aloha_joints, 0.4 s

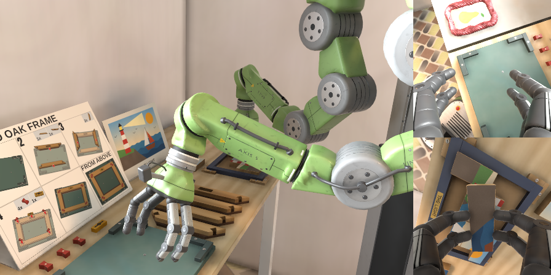R joints 65 -28 61 79 123 144 58, 224 -508 67, 1 -1 -100, 100 -1 1, 33, tips 18 -24 131, 18 24 130, -18 24 130, -18 -24 130. L joints -23 -34 83 59 116 117 -71, 501 132 133, 36 31 -88, 64 -77 0, 91, tips 18 54 147, 18 -53 147, -18 -54 147, -18 54 147. Torso joints 704. Base. Camera 448 763 570, -7 -94 -34, -100 7 2
[-0.406, -0.586, 1.453, 1.037, 2.019, 2.038, -1.242, 0.72, 0.018, 0.054, 0.147, 0.018, -0.053, 0.147, -0.018, -0.054, 0.147, -0.018, 0.054, 0.147, 1.140, -0.492, 1.060, 1.382, 2.144, 2.520, 1.011, 0.26, 0.018, -0.024, 0.131, 0.018, 0.024, 0.130, -0.018, 0.024, 0.130, -0.018, -0.024, 0.130, 0.704, 0.000, 0.000, 0.000]

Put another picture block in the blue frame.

[-0.406, -0.586, 1.453, 1.037, 2.020, 2.038, -1.242, 0.72, 0.018, 0.053, 0.146, 0.018, -0.053, 0.147, -0.018, -0.054, 0.147, -0.018, 0.055, 0.147, 1.292, -0.570, 0.963, 1.553, 2.140, 2.523, 1.291, 0.14, 0.018, -0.006, 0.119, 0.018, -0.005, 0.114, -0.018, -0.005, 0.113, -0.018, 0.005, 0.112, 0.704, 0.000, 0.000, 0.000]
